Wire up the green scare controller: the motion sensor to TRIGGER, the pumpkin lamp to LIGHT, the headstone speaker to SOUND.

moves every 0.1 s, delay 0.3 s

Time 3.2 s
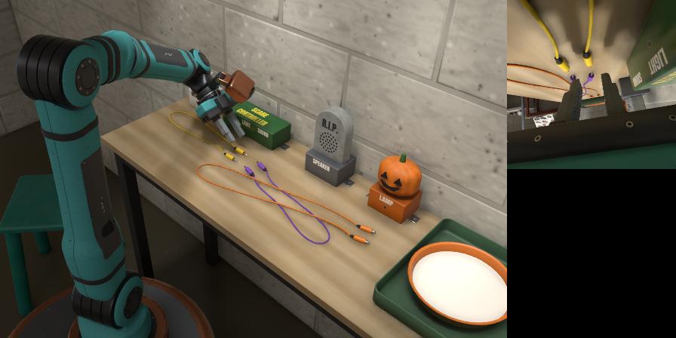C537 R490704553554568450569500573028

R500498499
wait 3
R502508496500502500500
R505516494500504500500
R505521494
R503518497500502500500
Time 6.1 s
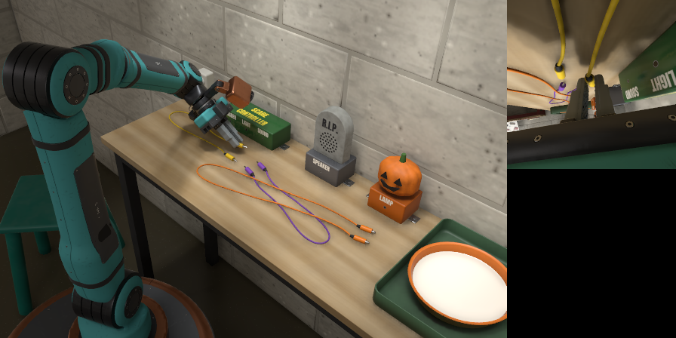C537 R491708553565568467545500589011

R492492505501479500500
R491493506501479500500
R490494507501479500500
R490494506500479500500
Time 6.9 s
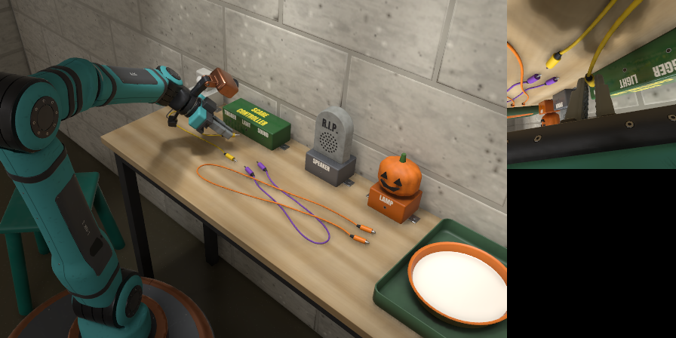C537 R485702558573568506492501600011

R490497509500479500500
R491498509500479500500
R492500510500479501500
R494501510501479501500
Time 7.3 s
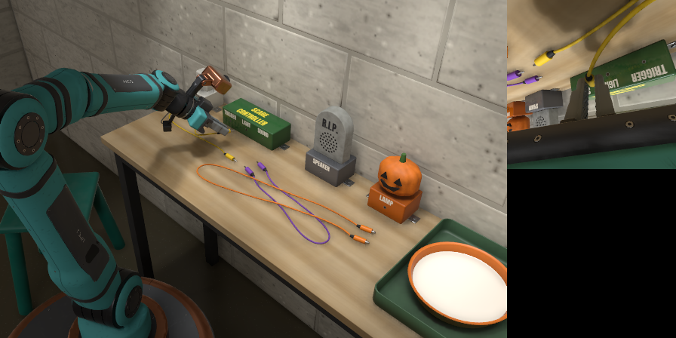C537 R481701561569568525466501594011

R496501509501481500500
R498502508501485500500
R499501505500491500500
hold
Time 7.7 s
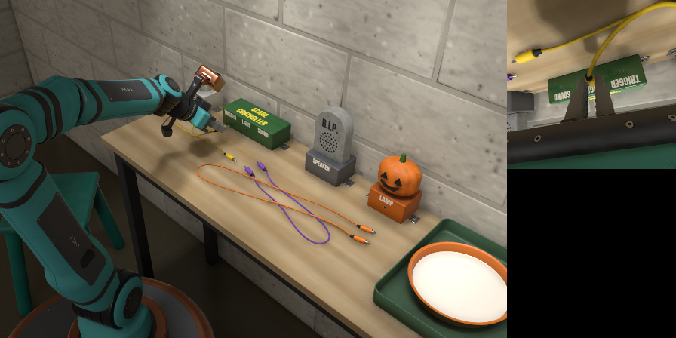C537 R478702565559568542441501581011

R499499499500499500500
hold
hold
R497504506
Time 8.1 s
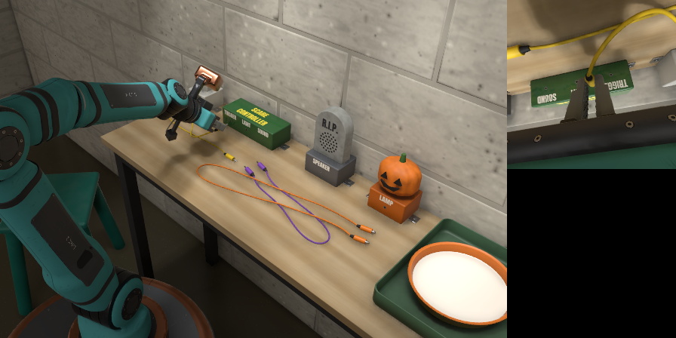C537 R478702567553568551431500572011

R494509513
R494512519
R496511520
R501507519
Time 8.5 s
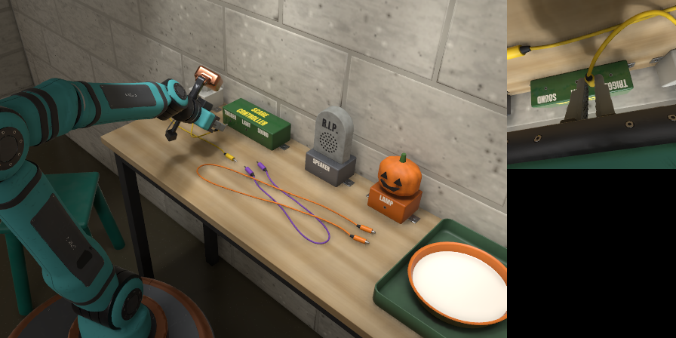C537 R478703567553568551431500572011

R505504517
R508501513
R509500510
R508499508
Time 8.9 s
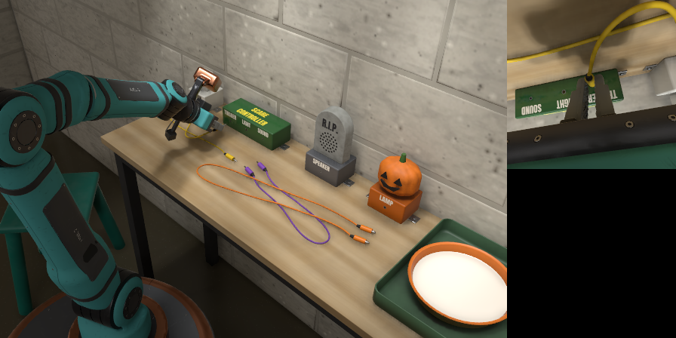C537 R477707575553568551431500572011

R508499508
R508499508
R508498507
R507498506
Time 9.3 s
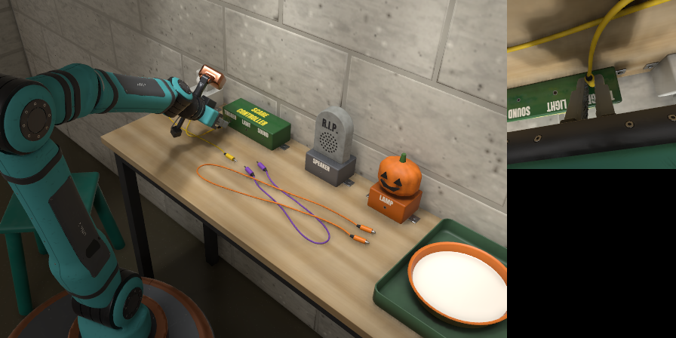C537 R480708580553568551430500572011

R507498506
R507499506
hold
hold
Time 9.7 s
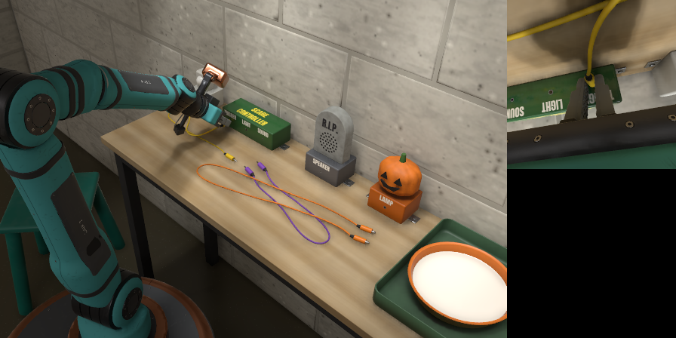C537 R482708582552569550430500572011

R501499500
R499499497
hold
R499499497
R499498497500500500500
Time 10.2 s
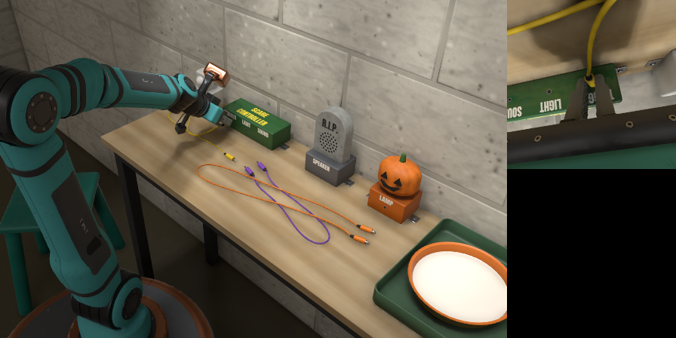C537 R482708582552569550430500572011

hold
hold
R499498497500500500517
hold
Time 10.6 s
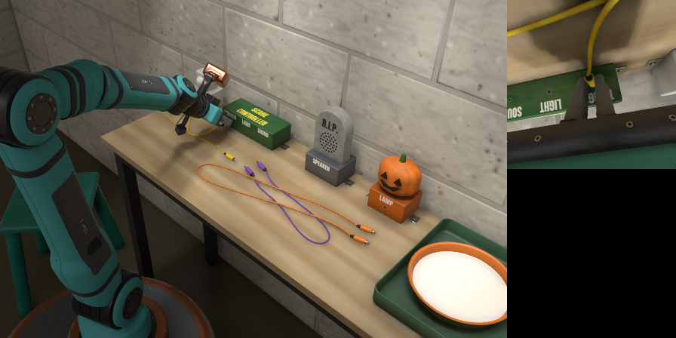C537 R482708582552568551430500572011

hold
R499499499
hold
hold
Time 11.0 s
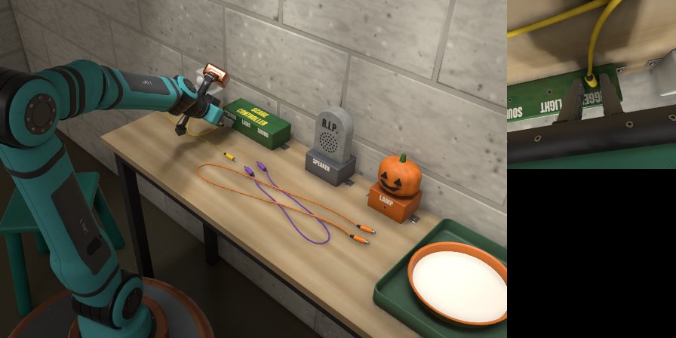C537 R482708582552568552430500571028

hold
R499494497500507500500
R499489495500514500500
R499486492500519500500
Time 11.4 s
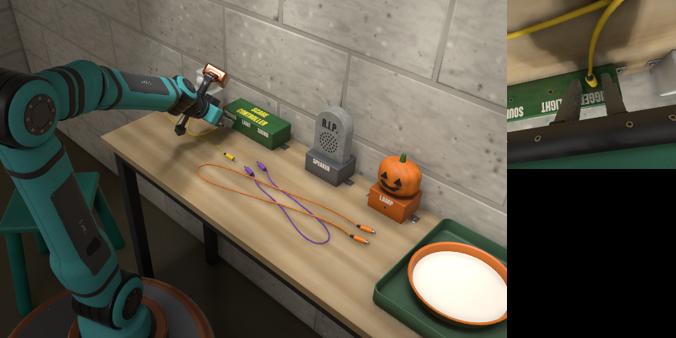C537 R482708582552568551430500571028

R499486488500520499500
R500488485500521499500
R500489484500521500500
R501492483500521500500
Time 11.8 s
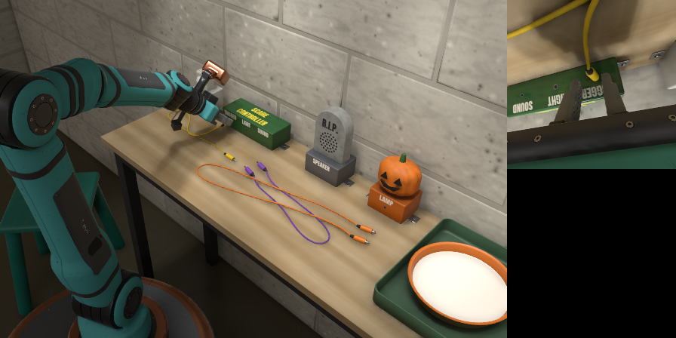C537 R482705580559568543441500581028

R501494482499521500500
R501496481499521500500
R501496482499521500500
R501497481500522500500
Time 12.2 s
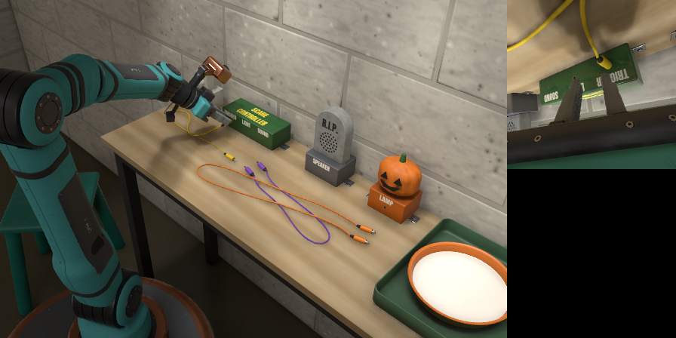C537 R482701575568568526465499593028

R501498481500522500500
R501499481500521500500
R502500481499521500500
R502500481499521500500
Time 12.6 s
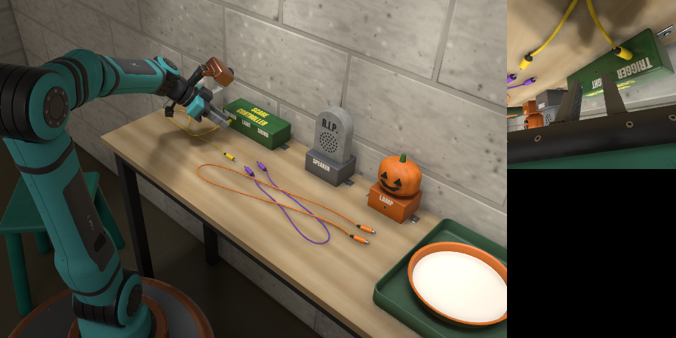C537 R482700568573568506491500600028

R502501481499521500500
R501501482500521500500
R501501481500521500500
R501502481499521500500
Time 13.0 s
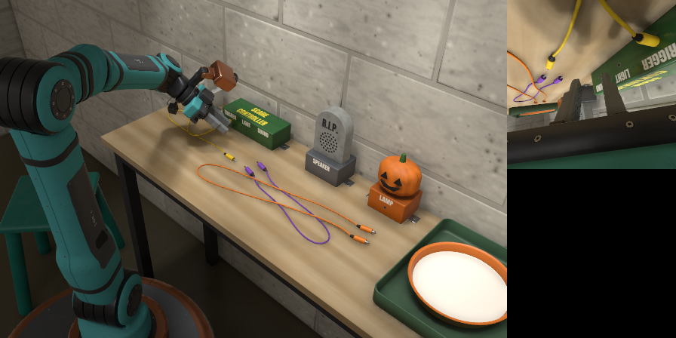C537 R483700561572568486519500598028

R501503481499522500500
R501503482499522500500
R501503482500521500500
R501504484500519500500
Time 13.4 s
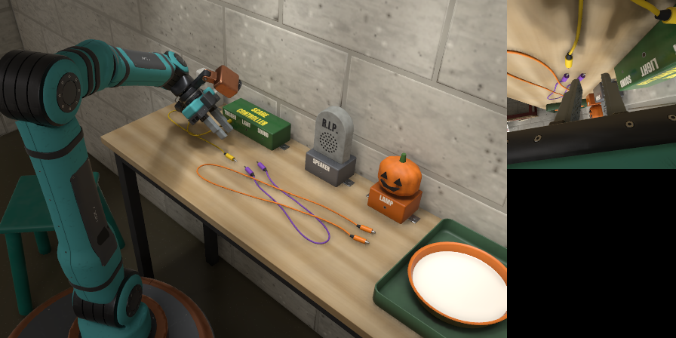C537 R483701554565568468545500590028

R500504486500516500500
R500502491499510500500
hold
hold
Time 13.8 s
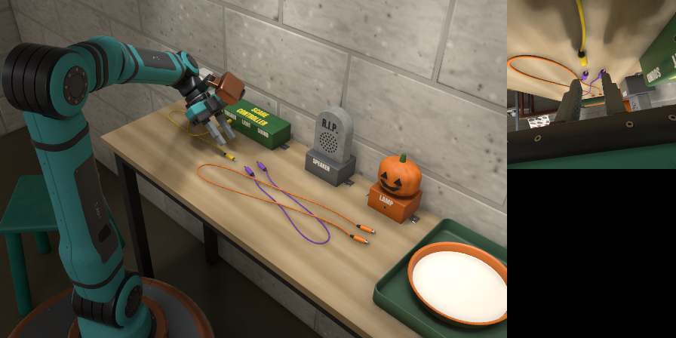C537 R484703548554568451567500574028

hold
R501508498
R503517496
R503521496500499500500
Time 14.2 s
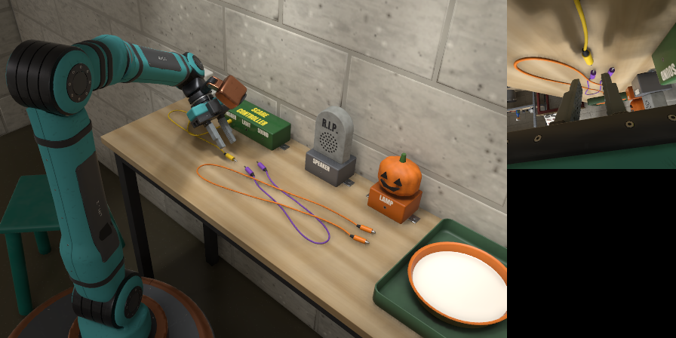C537 R484703546550568446573501568028

R502518497
R500512498
R500508498
R500504499
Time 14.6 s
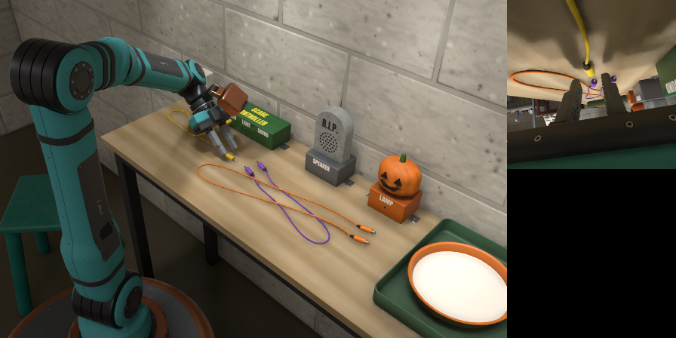C537 R485709545550568446573501568028

R500502499
hold
R500499499501500500472
hold
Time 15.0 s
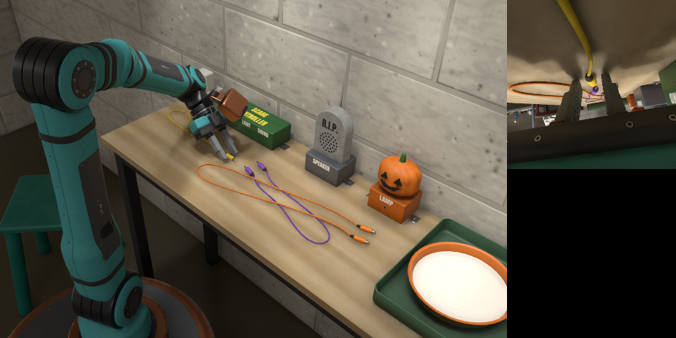C537 R485713545550568446573501569028

hold
hold
hold
hold
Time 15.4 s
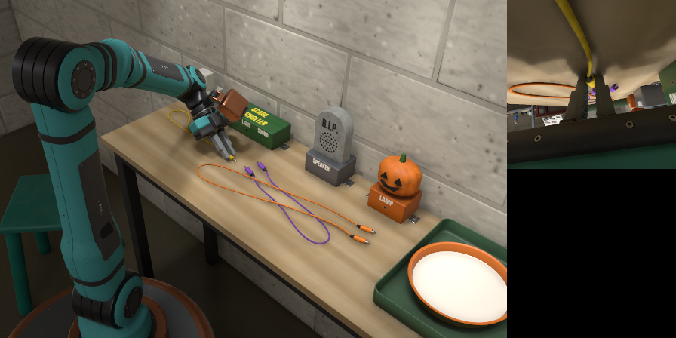C537 R485713545550568447573500569011

R497490504500493500500
R493481509500487500500
R489477515500481500500
R486479519500480499500
R484484523500479500500
R482487525500479500500
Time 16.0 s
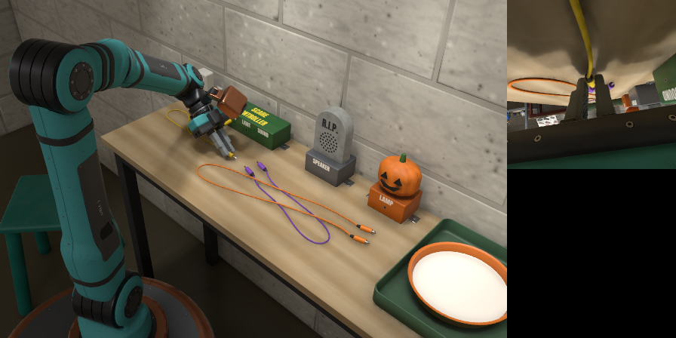C537 R484710546554568451567500574011

R482490526501479500500
R481492527501479500500
R481494527501479500500
R481496528500479500500
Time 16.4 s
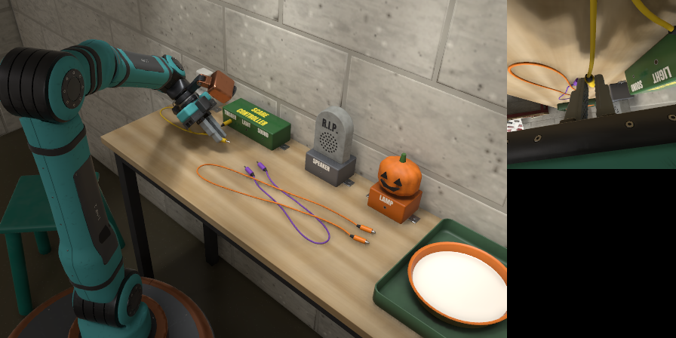C537 R479703555565568466545501589011

R482497528501479500500
R481498528501479501500
R481498528501479501500
R481499528501479500500
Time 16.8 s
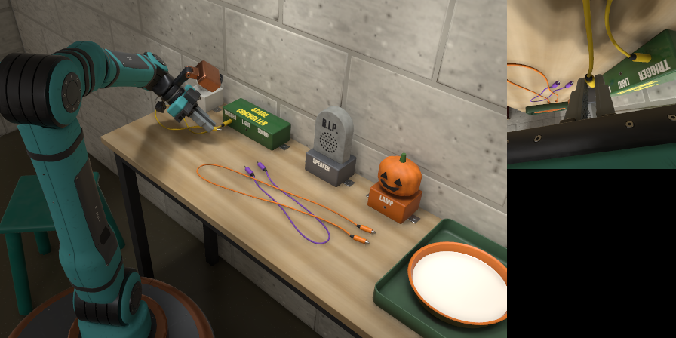C537 R471701565572568485520501598011

R482500529501479500500
R482501528501479500500
R482503528500479501500
R482504529500479501500
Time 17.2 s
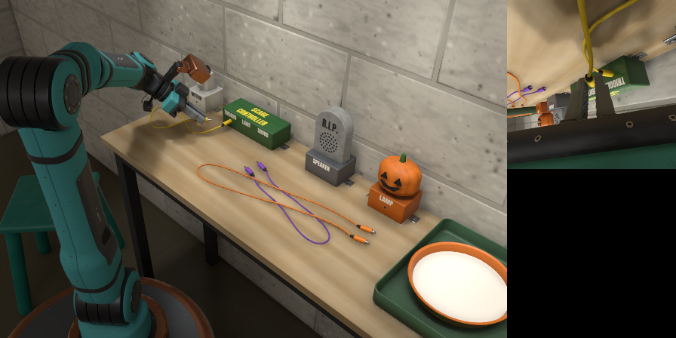C537 R464701576573568505493501600011

R483505529501479501500
R483505529501479500500
R484506528501478500500
R486508528501479500500
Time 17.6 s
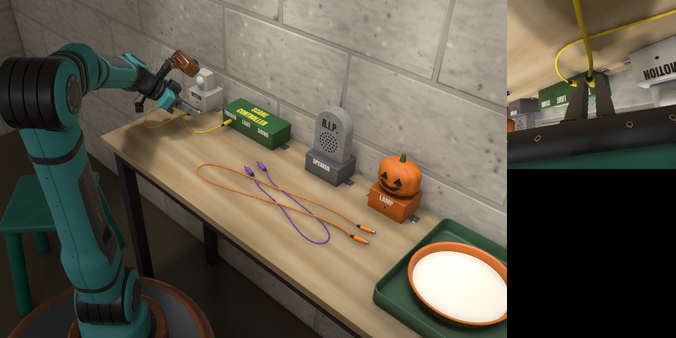C537 R458702587569568524466501594011

R489510526501481501500
R491509522500484501500
R495506513500489500500
hold
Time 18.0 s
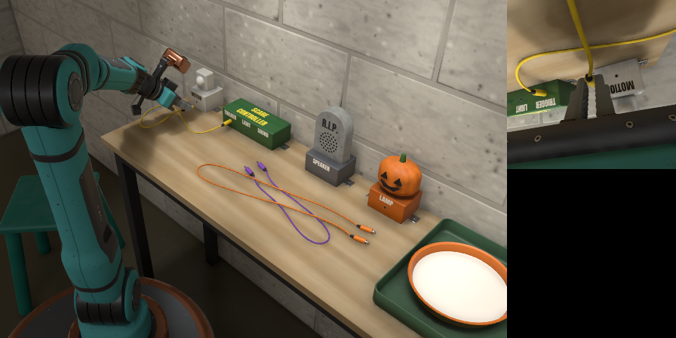C537 R452705599560568542442501581011

hold
hold
hold
R503499503
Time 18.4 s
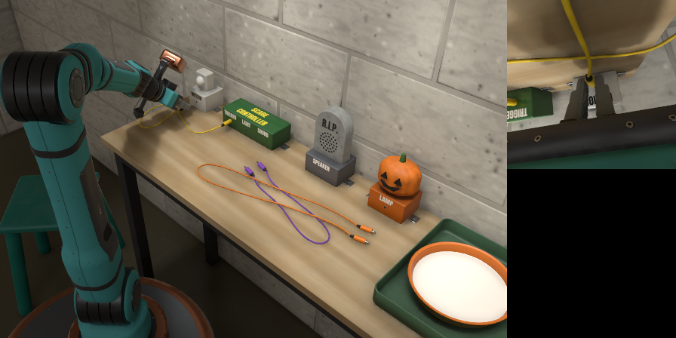C537 R449708605553568551430501571011

R507498507
R510498509
R510498509
R509499508
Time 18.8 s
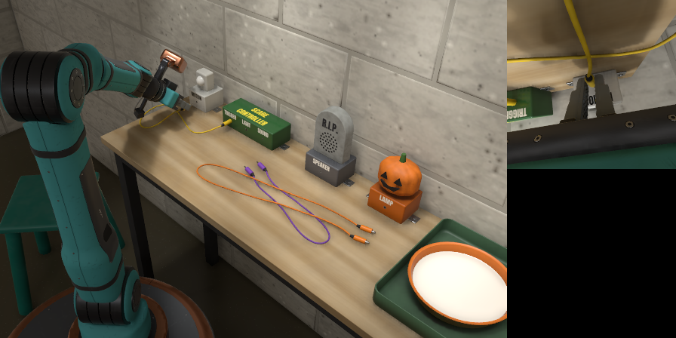C537 R450708605553568551430501571011

R509499508
R509499508
R508499507
R507499506
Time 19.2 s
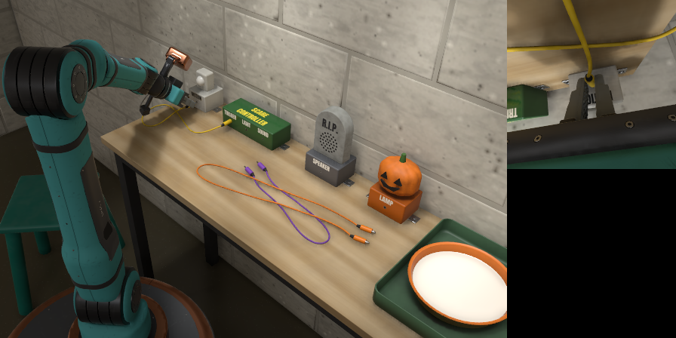C537 R453708609552568551430501571011

hold
hold
R502498500
R499498498
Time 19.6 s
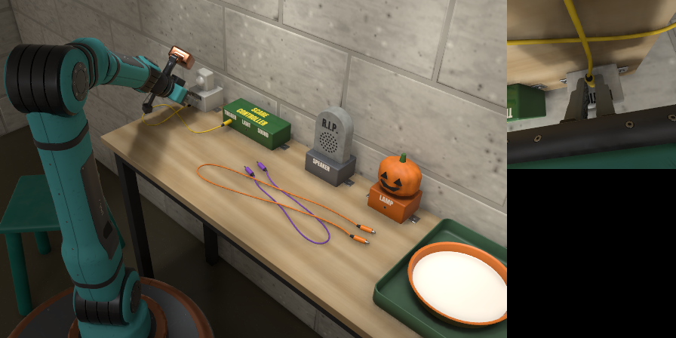C537 R455708610552569550430501571011

R499498497
hold
hold
R500498498500501500517
hold
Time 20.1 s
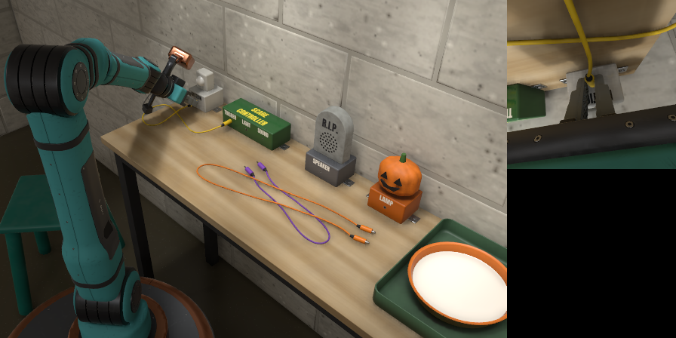C537 R455708610552568551430501571011

hold
hold
hold
hold
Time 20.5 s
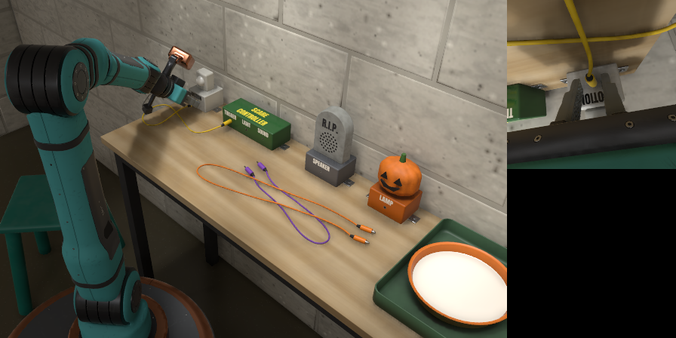C537 R455708610553568551430500572028

R500486493
R502473485
R510463472501504500500
R520463462500508500500
R529467455500512500500
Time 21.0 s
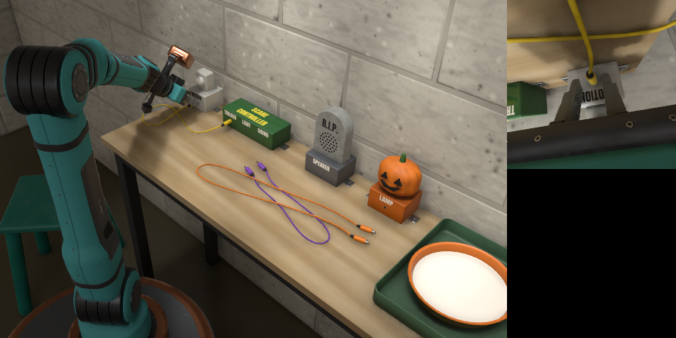C537 R455705609553568551430501572028

R534472451500514500500
R537478449500515500500
R538482448500515500500
R540485447500515500500
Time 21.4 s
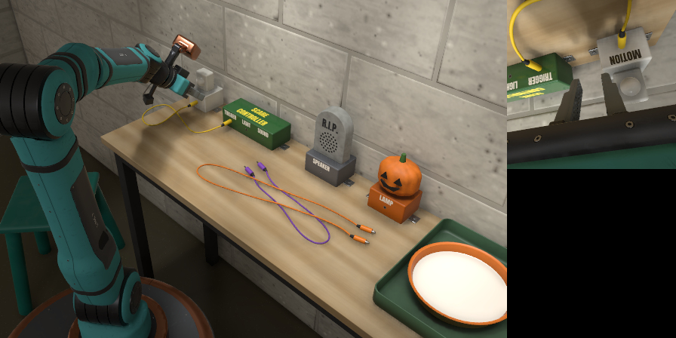C537 R462692595558568545438500579028

R540488447500515499500
R541490448499515499500
R542492448499515499500
R542493448499515500500
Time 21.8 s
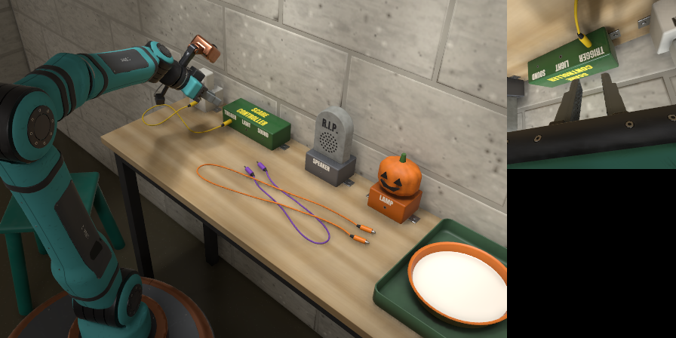C537 R477686576564568534454499589028

R542495448500515500500
R542496448500515499500
R543498449500515499500
R543500449499515499500
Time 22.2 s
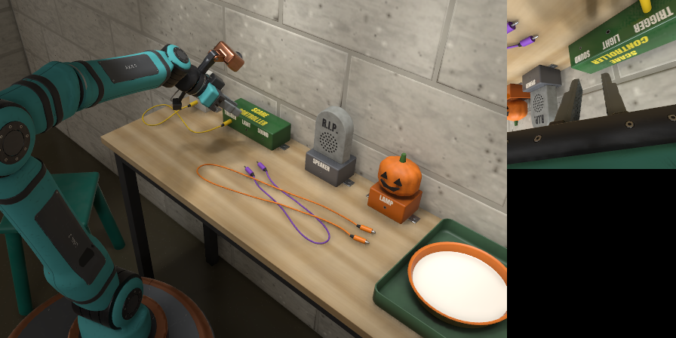C537 R492683557570569521471500596028

R543501449499515499500
R543502449499515499500
R543502449499515499500
R543504450499515500500
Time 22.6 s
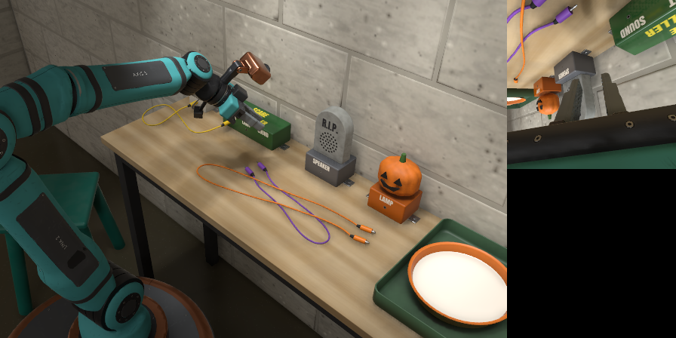C537 R508683538572568508489500599028

R543506450500515500500
R543508450500515499500
R543509450499515499500
R543511451499515499500
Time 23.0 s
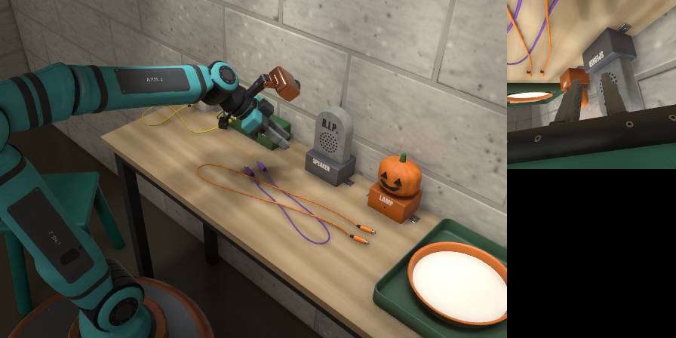C537 R524684519572569494508500600028

R543513452499515499500
R543515453499515499500
R543517453499515500500
R542521455500515500500
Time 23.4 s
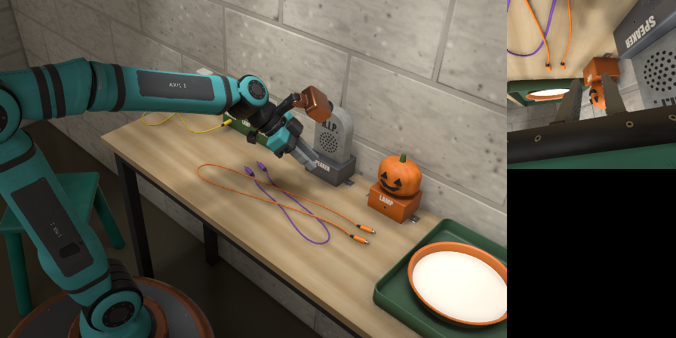C537 R540688501570569481527500596028

R541524456500514500500
R537525462499513499500
R530523468499511499500
R518516481499507499500
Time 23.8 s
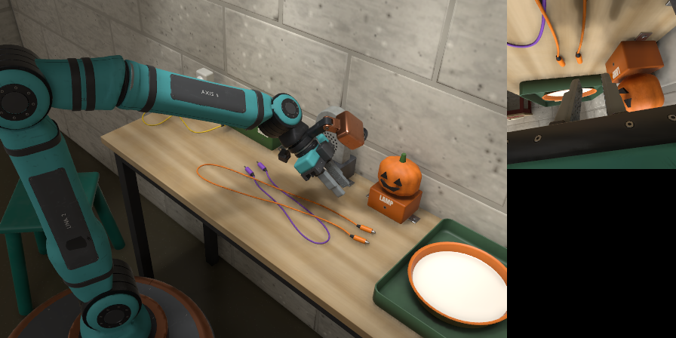C537 R556695484565569468544500590028

R508507491
hold
hold
hold
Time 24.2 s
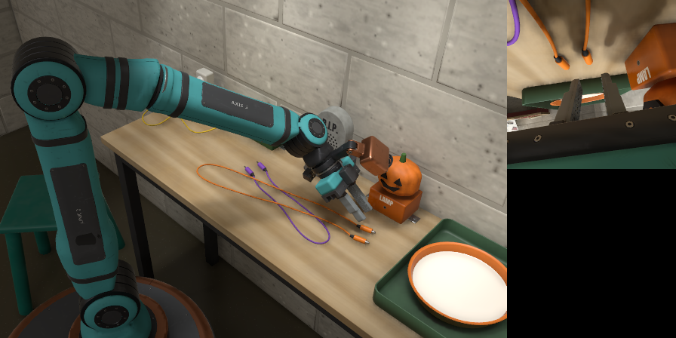C537 R566703473561568460555500584028

hold
hold
R498498501
hold
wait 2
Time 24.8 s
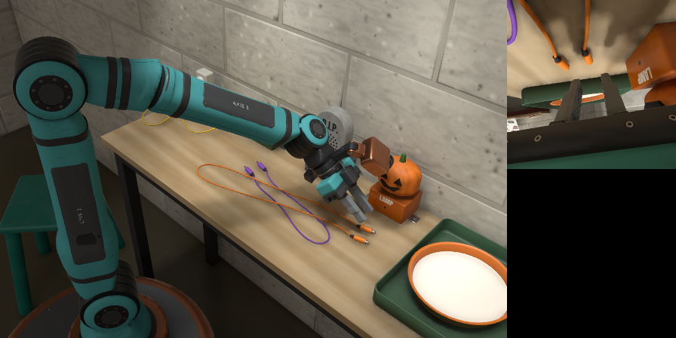C537 R566703473561568460555500584028

R501508499
R502517498500499500500
R503522498500498500500
R502518498
R500512499
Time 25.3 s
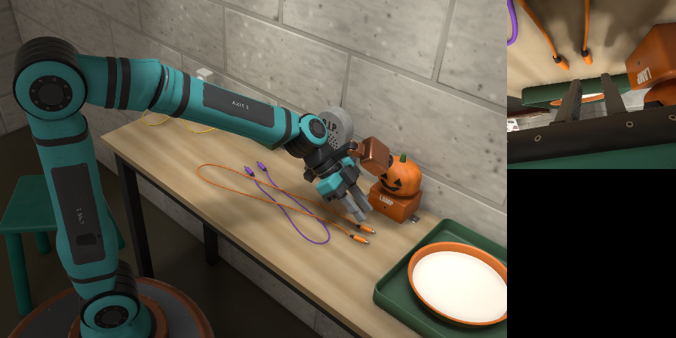C537 R566704474561568460555500584028

R499507499
R499504499
hold
R499500500
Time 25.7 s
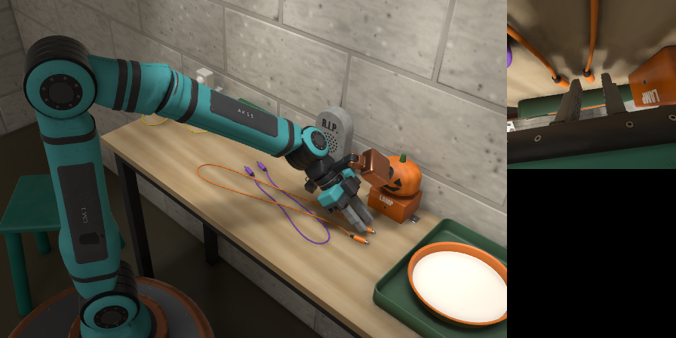C537 R567711473562568461553500585028

hold
R498498500500500500472
hold
hold
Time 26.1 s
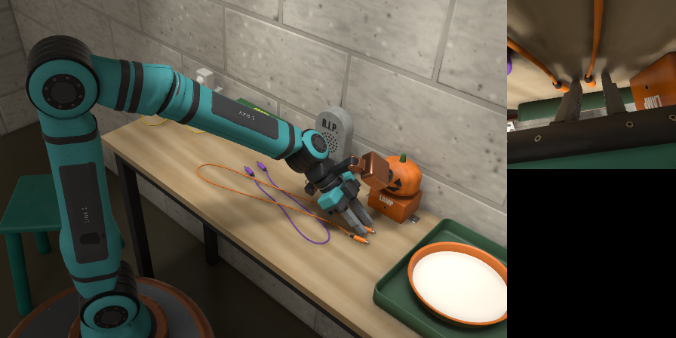C537 R567713473562568461553500585028

R499499500
hold
hold
R499497500499493501500
R500495501497486502500
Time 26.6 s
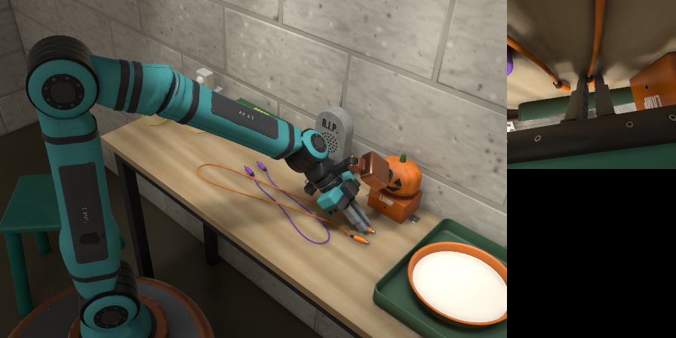C537 R567713473562568461553500585011

R500492501495481502500
R500492502495480502500
R501491502495479502500
R501492502495478502500
